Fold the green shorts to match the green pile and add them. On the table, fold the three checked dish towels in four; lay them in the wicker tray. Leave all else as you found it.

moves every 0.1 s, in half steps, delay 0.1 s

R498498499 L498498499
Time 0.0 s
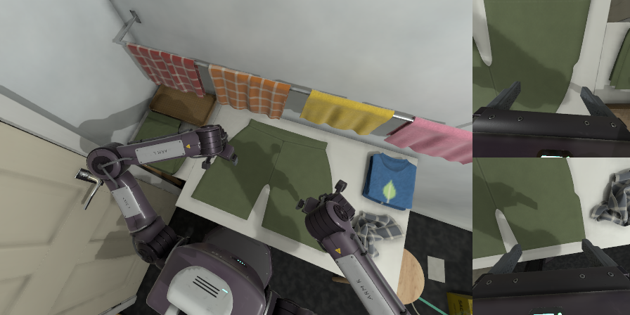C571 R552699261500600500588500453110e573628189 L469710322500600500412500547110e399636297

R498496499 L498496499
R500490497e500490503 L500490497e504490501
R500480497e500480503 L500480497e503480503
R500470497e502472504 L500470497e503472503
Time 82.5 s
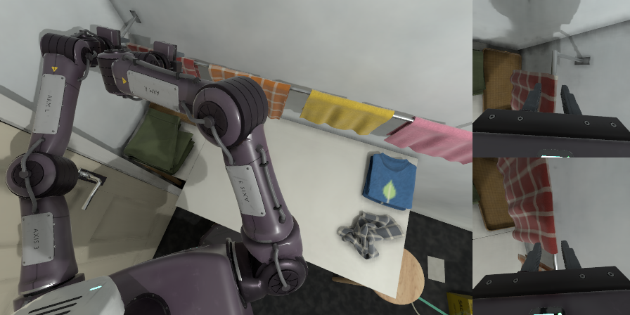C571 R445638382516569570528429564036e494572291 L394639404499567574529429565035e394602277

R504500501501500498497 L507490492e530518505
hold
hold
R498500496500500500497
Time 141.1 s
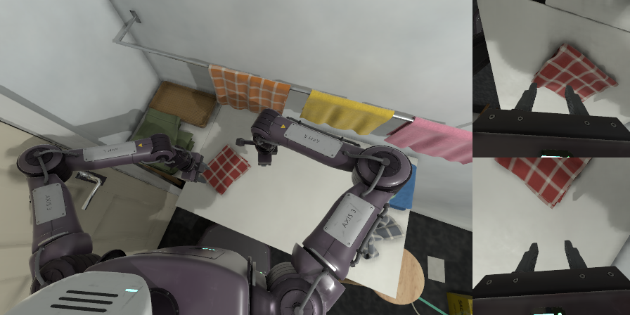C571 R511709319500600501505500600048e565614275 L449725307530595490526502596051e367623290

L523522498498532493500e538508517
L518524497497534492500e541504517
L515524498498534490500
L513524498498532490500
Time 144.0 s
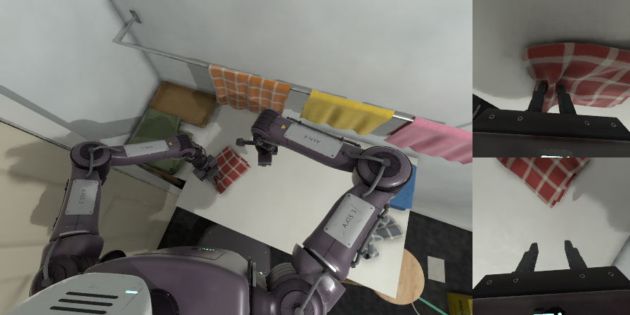C571 R511709318500600501505499600048e565614275 L457746306531590469571500570023e387634296

L497506497502500501490
L498506496502500501493
hold
L497506497500498500495
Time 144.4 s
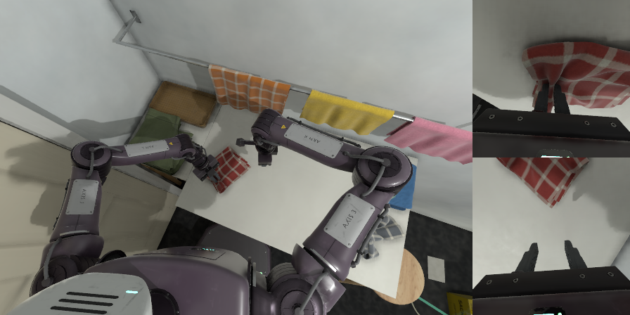C571 R511709319500600501505499600048e565614275 L457746306530590469571500570010e387634296

L497506497500498500495
L497506497500500500500
hold
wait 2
L500492497
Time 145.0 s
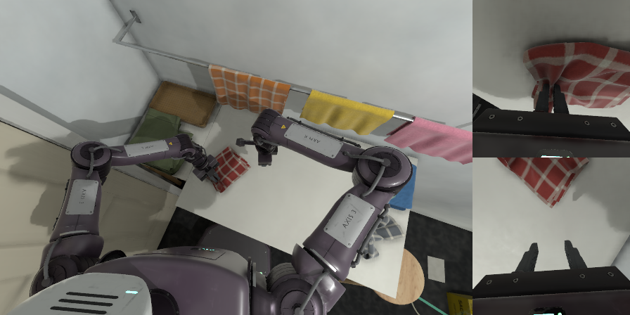C571 R511709319500600501505499600048e565614275 L457746306531590469571500570007e387634296

L500478497
L503462500
L504450501
L506448502e499464504
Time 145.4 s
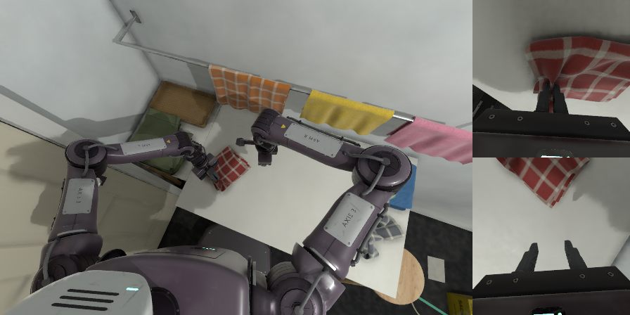C571 R511709319500600500505500600048e565614275 L457742307531590469571500570006e385631296

L505448504e499466504
L505450507500498500500
L503452508500496500500
L505452510500490500500
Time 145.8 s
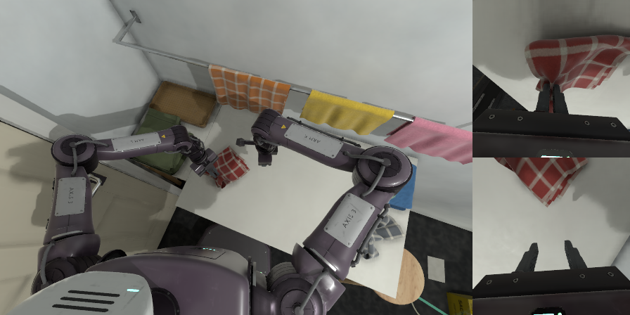C571 R511709319500600501505500600048e565614275 L459729308531590470570500571006e383624296

L504452511500484500500
L504452514500482500500
L503452518500480500500
L503454521500480500500
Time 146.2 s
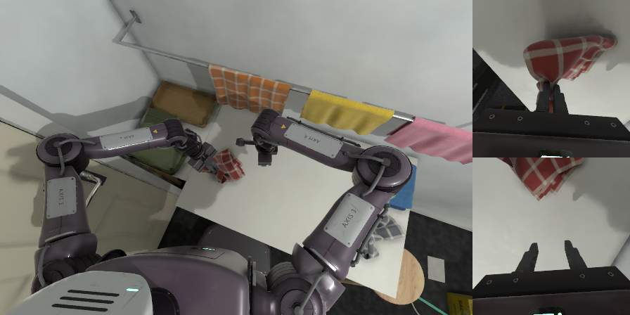C571 R511709319500600501505499600048e565614275 L460720311534590473563500578006e379620295

L504456522500480500500
L503456524500482500500
L500456527500482500500
L501456530498480499500e496480499
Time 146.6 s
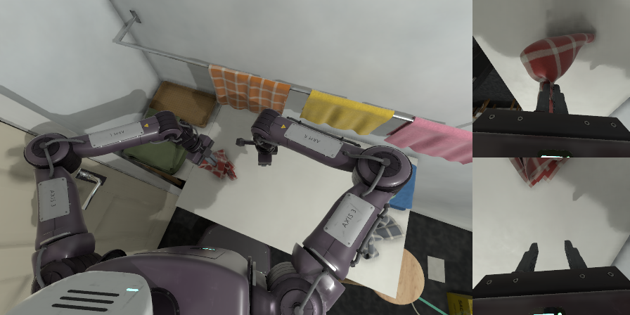C571 R511709319500600501505500600048e565614275 L461709317538590479548500587006e376617294

L501458533500480500500
L502458534500482500500
L501460533500482500500
L500468527500486500500
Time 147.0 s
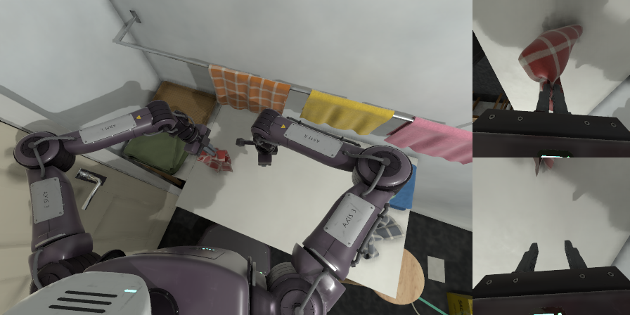C571 R511709319500600500505500600048e565614275 L461700325541590485535500594006e375613293

L500478518500490500500
L499488507
hold
hold
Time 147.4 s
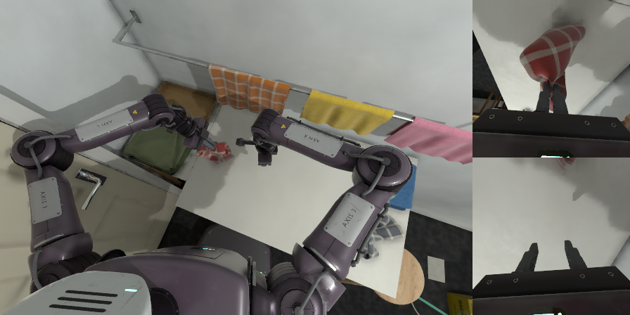C571 R511709319500600500505500600048e565614275 L461696329541590487529500596006e375611293

hold
hold
hold
L497498497
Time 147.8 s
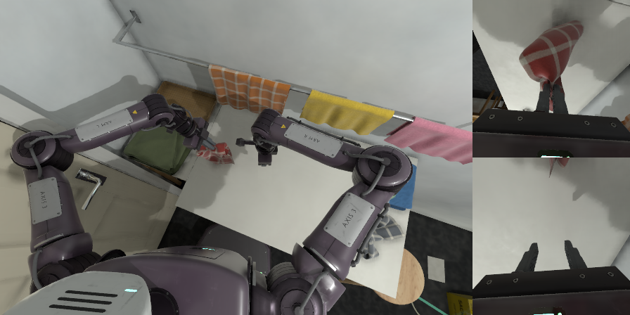C571 R511709319500600501505499600048e565614275 L461696329541590487529500596006e375611293

hold
hold
hold
L500500497
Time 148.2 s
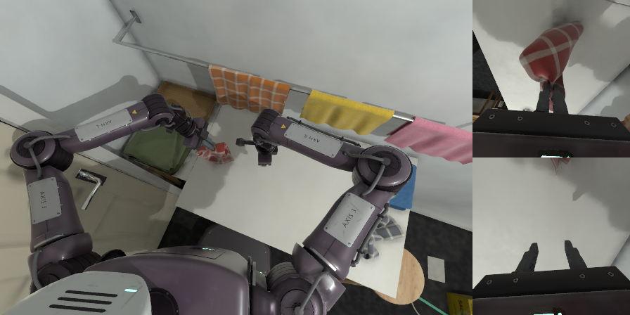C571 R511709319500600501505499600048e565614275 L461696329542590487529500596006e374611293

hold
hold
hold
hold
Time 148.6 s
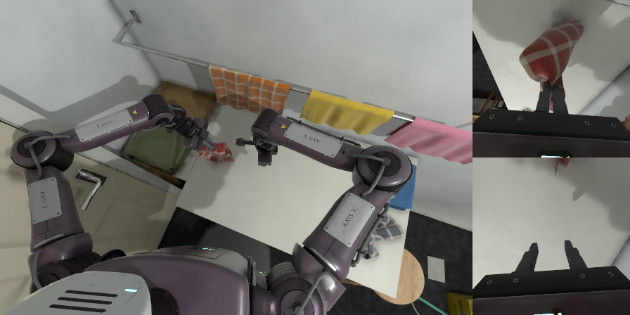C571 R511709319500600501505499600048e565614275 L461696329541590487529500596006e374611293

hold
hold
hold
hold
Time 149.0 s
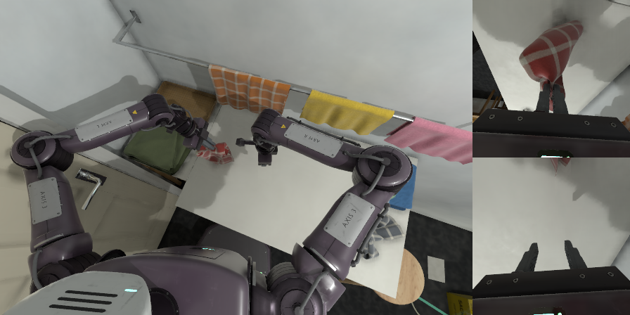C571 R511709319500600501505499600048e565614275 L461696329541590487529500596006e374611293

hold
hold
B500500498
B500501488
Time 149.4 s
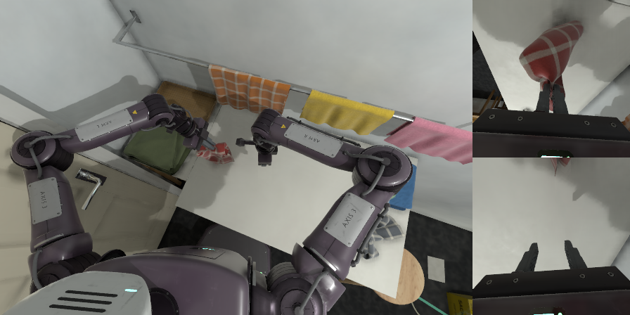C571 R511709319500600501505499600048e565614275 L461696329541590487529500596006e374611293

B501502471
B502504455
B502504447
B502504449
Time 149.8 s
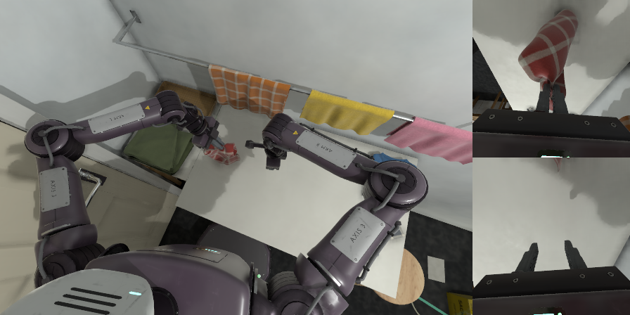C571 R521709313500600500515499599048e570614267 L472696329540590483539500592006e381611300

B501503459
B500502476
hold
hold
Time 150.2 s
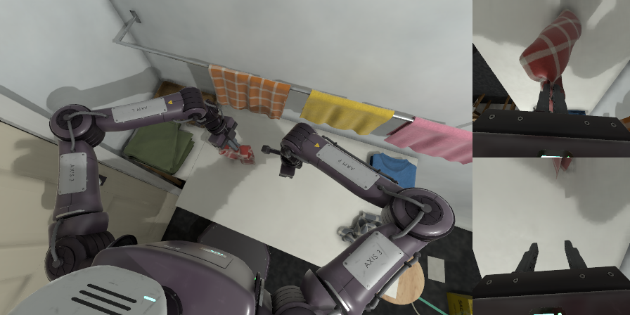C571 R532710307500600501525499597048e576614253 L485696327538590479548501588006e392611310

hold
hold
hold
hold
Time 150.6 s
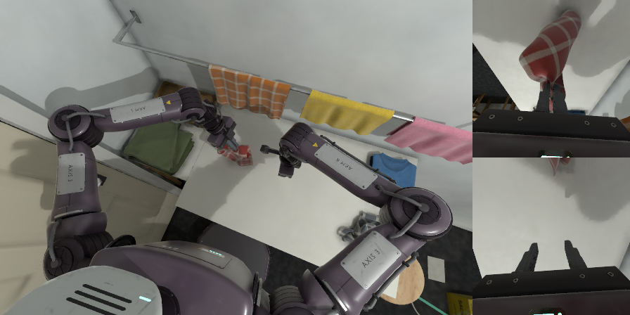C571 R531709307500600501525499597048e575614254 L484696327538590479548500588006e392611310

hold
hold
hold
hold
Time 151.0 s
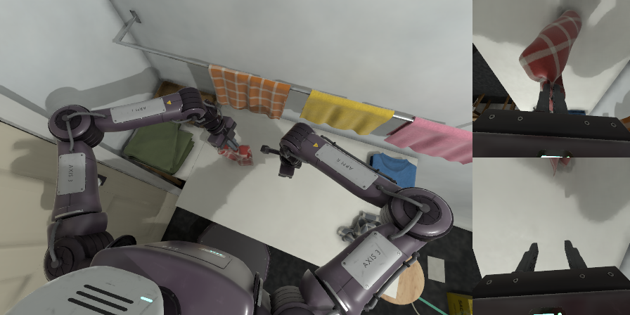C571 R531709307500600501525499597048e575614253 L484696327538590479548500588006e392611310

hold
hold
hold
hold
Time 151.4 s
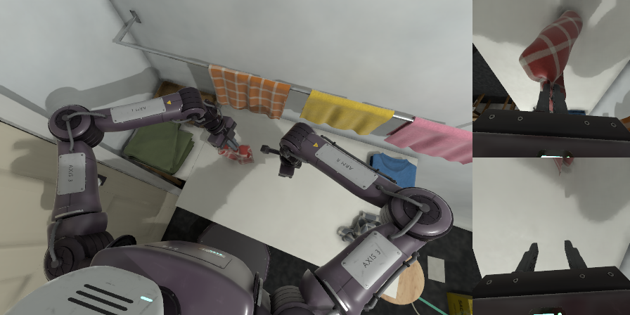C571 R531709307500600501525500597048e575614253 L484696327538590479548500588006e392611310

hold
hold
hold
hold
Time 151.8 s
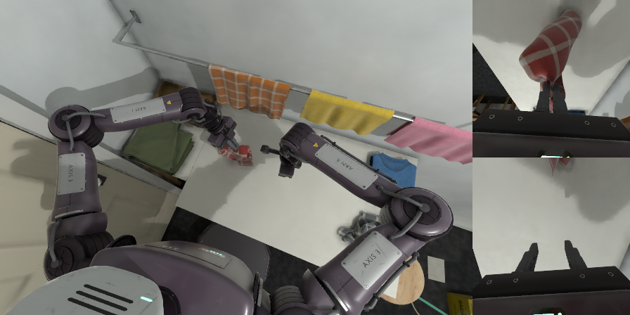C571 R531709307500600501525499597048e575614253 L484696327538590479548500588006e392611310

hold
hold
hold
R497496497502500501500 L485496505500492500500
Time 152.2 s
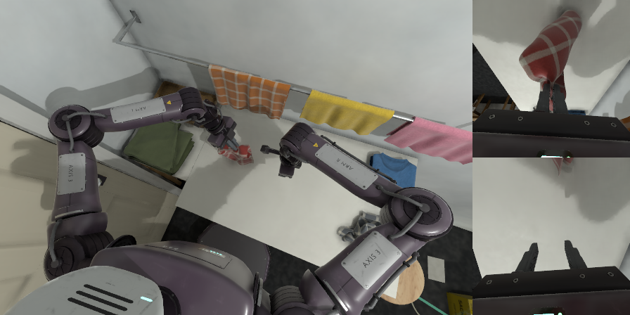C571 R531709307500600501525499597048e575614253 L484696327538590479548500588006e392611310

R496494499503498503500 L470494516500484500500
R494492500505498504500 L456492526500478500500
R493492499505498504500 L448490529500474500500
R493492499507498504500 L445490532500472500500
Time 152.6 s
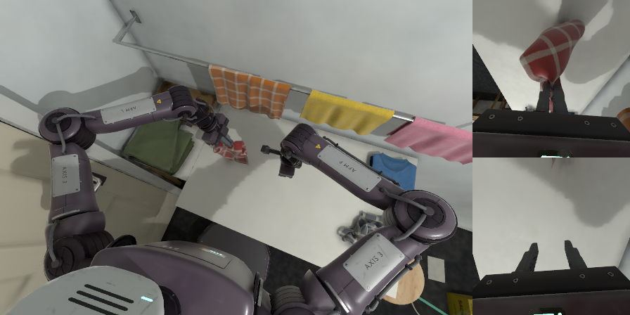C571 R530708307498600503524498597048e576614252 L477695332540590484536501593006e386612308

R493492502507498504500 L447492533500472500500
R492490503506498505500 L447494533500472500500
R489490504506498505500 L448492535500472500500
R489492504506498505500 L450492536502472501500e468494485
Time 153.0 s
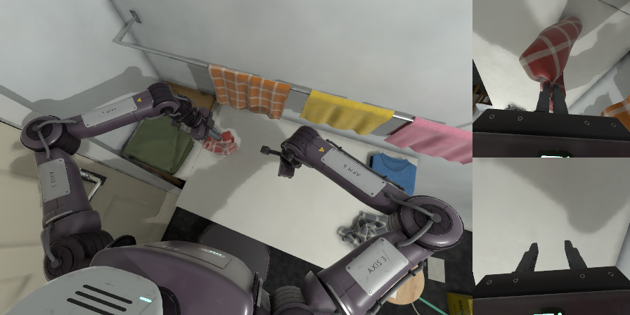C571 R529707308494600508522494597048e578614250 L465694339543590493514501599006e375613304

R489492504506498505500 L448494535502470501500
R489492504505498504500 L450492536500470500500
R489492504505498504500 L450494536500472500500
R486492504506498505500 L449494538500472500490
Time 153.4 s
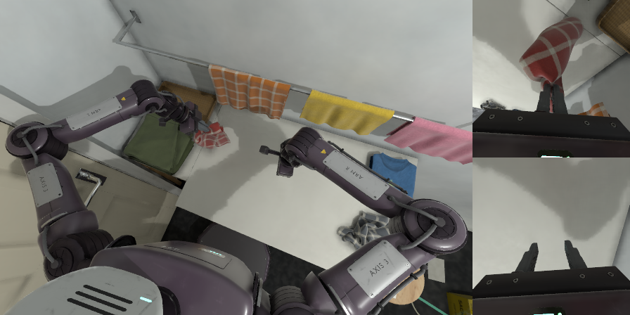C571 R526705309491599512521491597048e579614248 L454692348543590503492500600004e368612300

R488490505506498505497 L450494536500472500500
R486490507506498505500 L452494537502472501500
R485490505506498505500 L452496537502470501500
R485492505506498505500 L452496537501470498500
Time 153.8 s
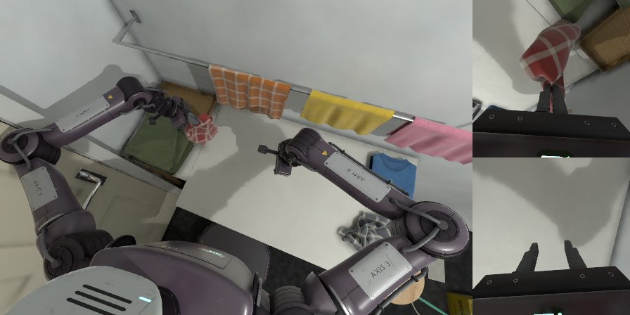C571 R523703311487598516520487597045e580614247 L443691357541590513471500596004e362613297

R486492507506498505500 L450496539501470498500e491498492
R486492507506498505500 L453496539502472501500
R486490507506498505500 L453494539502472501500
R486490507507498504500 L454496537500470500500
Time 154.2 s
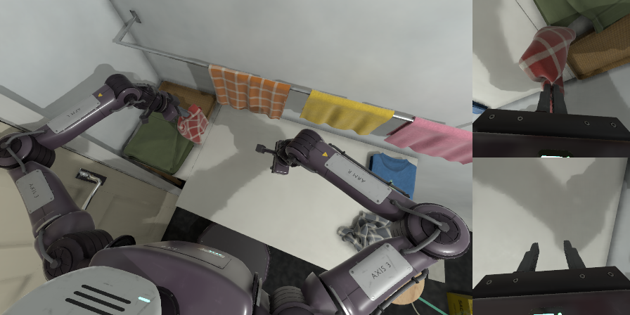C571 R520702313482596520519484597045e580615246 L432691366538590522450500587004e359613294

R483490507507498504500 L453498536500472500500
R483492507506500505500 L452498537505476504500
R483492507505502504500 L452498540508480509500
R483492507505504504500 L453498541508484512500
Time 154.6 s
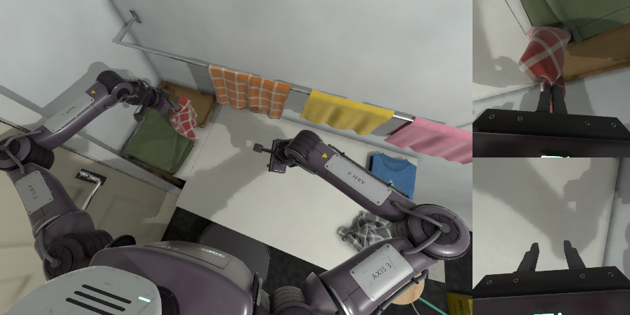C571 R516700315479595524519480596045e581615246 L422691375531590530434497575004e358614293

R481490510506504505497 L455498540509486514500
R481490510506504505500 L455498540511486515500e515490510
R480490511507504504500e492496512 L455498543511486515500
R478490513507504504500 L456496547511488515500
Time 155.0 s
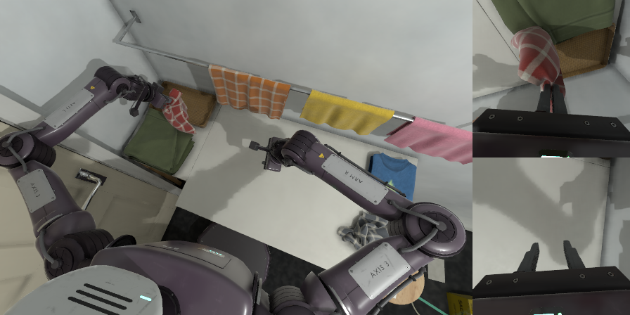C571 R512698318477593529523476594042e580616247 L411691385518590539427485567004e360613294

R478490513505504504500 L458498545511488515500
R477494512505504504500 L458502545511486515500
R474490515506504505500 L461498548511486515500
R474490515506504505500 L461498548511488515500
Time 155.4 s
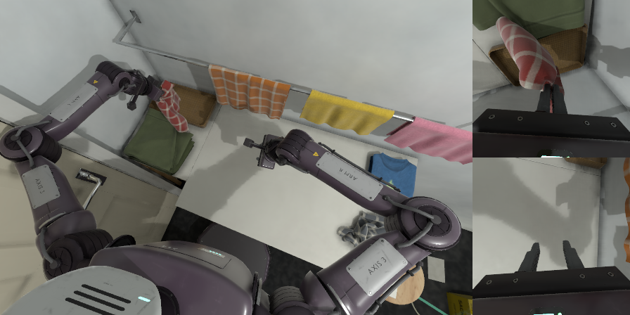C571 R507697321475591533526473593042e578615249 L402691396504588547423472558004e364612298

R474490515507504504497 L461498548512488513500
R473490516507504504497 L461498548512488513500
R471490518505504504500 L461498551511488515500
R471490518505504504500 L462498552511486515500
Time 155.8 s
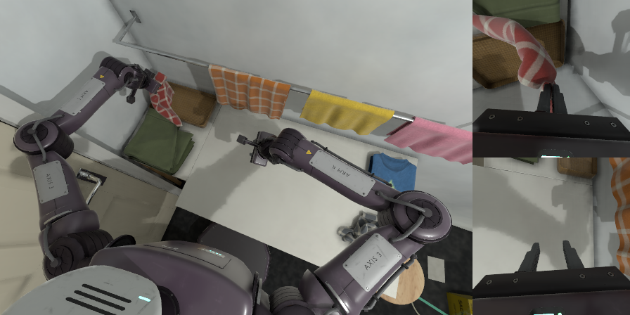C571 R501695325474589538530470591042e576616253 L394691406492584553422461550004e371613302

R470492516506504505500 L464500551511486515500
R470492516507504504500 L465500549511488515500
R471490518507504504500 L466500548511488515500
R477490514 L473498537509490511500
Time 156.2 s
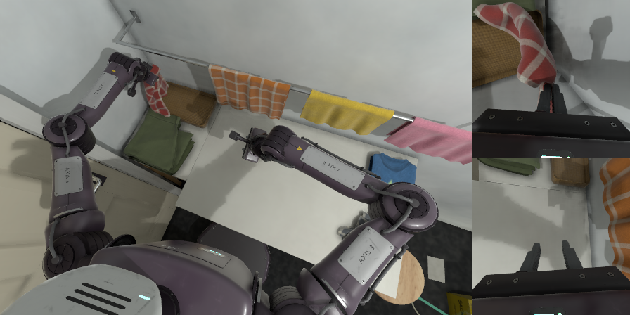C571 R493693330472586543534467588039e573617257 L384692420476578558423448537004e383617307

R485492508503502503500e488496514 L483498522506492508500
L492496506
hold
hold
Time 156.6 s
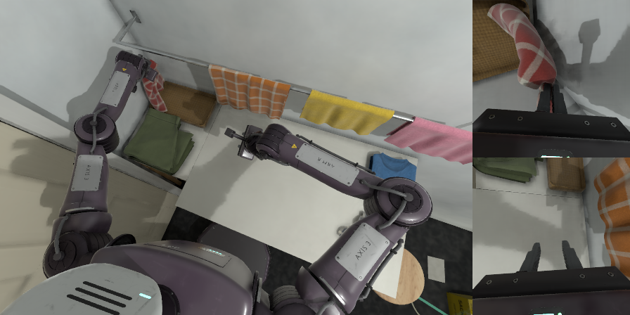C571 R491692332472585545536466587039e571617259 L381693426470574560424443532004e396623310

R498498496 L501496490
hold
R501500498
hold
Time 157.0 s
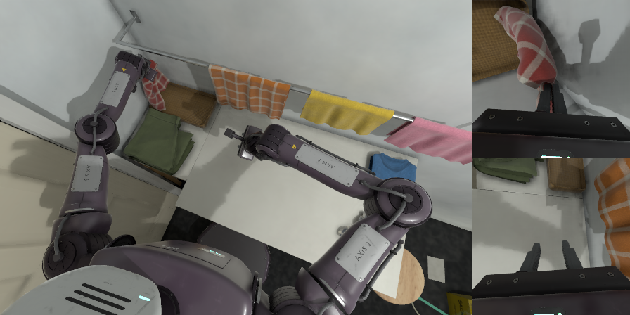C571 R490692332472585545536466587039e571617259 L381692426470574560424443532004e397624310

hold
hold
hold
R504498495
